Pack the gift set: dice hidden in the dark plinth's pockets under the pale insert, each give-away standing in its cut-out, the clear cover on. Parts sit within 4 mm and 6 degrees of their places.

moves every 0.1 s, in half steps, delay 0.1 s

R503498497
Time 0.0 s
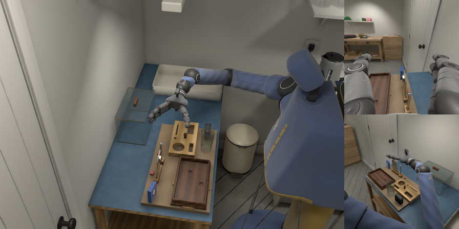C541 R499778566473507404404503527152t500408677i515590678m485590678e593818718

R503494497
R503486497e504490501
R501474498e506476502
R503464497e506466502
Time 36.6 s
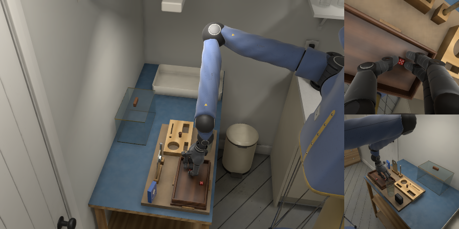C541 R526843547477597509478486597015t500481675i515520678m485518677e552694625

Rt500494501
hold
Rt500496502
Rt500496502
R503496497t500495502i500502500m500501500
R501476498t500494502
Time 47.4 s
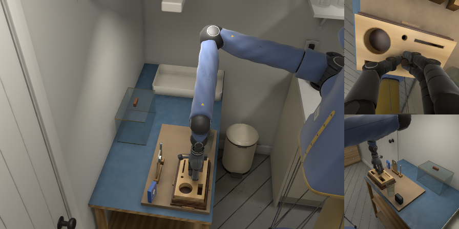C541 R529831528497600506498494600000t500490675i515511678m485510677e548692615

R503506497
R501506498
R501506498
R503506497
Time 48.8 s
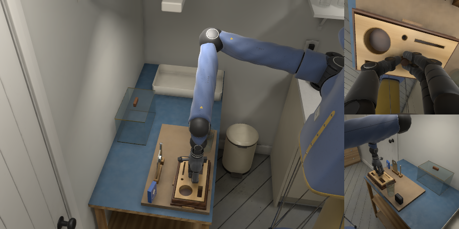C541 R530836528498600505497494600001t500488675i515512677m485511676e548696615

Rt500496501i500505501
R502494501496500499500i500501500m500501500
R500494500494498498500
R502494501i500499500
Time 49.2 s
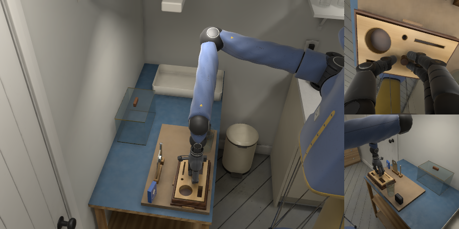C541 R530835529498600503497497600024t500477677i515523678m485523678e549696618

R503496500498500499500m500499500
R503496497
hold
hold
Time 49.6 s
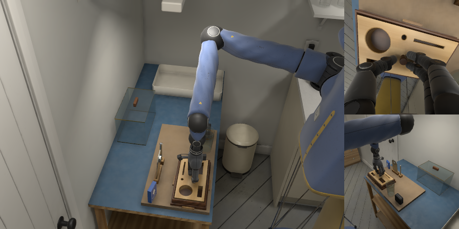C541 R530834529499600500497500600022t500477677i515522678m485522678e550696621

R501476498
R498454496e506468508
R488436490500504506500e505454497
R477434480502508513500t500496500i500504500m500504500
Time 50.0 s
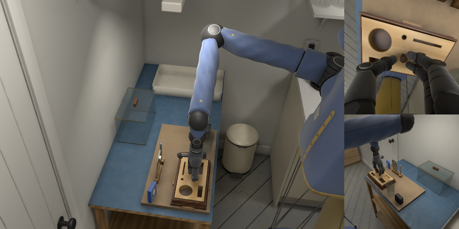C541 R529830529499600500497500600022t500477677i515522678m485522678e550692621

R468446473503510515500t500488500i500512500m500512500
R467470471503512515500t500480500i500520500m500520500
R465486473504512517500t500476500i500524500m500524500
R464492472503512518500
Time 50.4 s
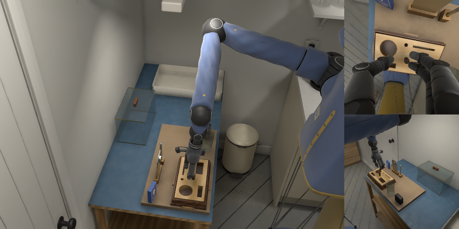C541 R523819524489599502504499600045t500465677i515533678m485533678e550685617

R467494471503510518500
R468494473503510518500
R468494473503512518500
R465496473503512518500
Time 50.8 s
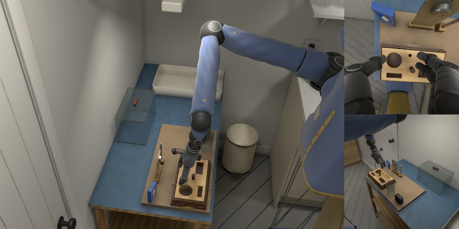C541 R514818519477597505513497599078t500449677i515549678m485549678e547684608

R465496473504512517500
R467496471504512517500
R467494471504510520500
R467494471504510520500
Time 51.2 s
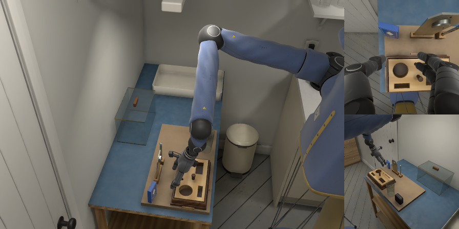C541 R506818514467594510522497597079t500449677i515550678m485550678e545684598

R467494471503512518500
R467496471503512518500
R465498473503512518500e493506441
R466500476503510518500
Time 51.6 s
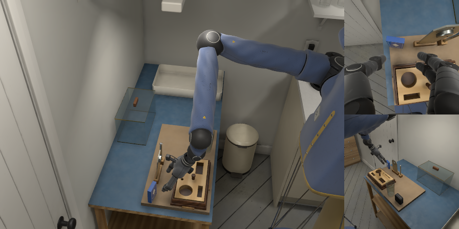C541 R499817509457589515530498595079t500449677i515550678m485550678e543685586

R467506480503508515500
R474514488502506510500
R481514497
R489512501
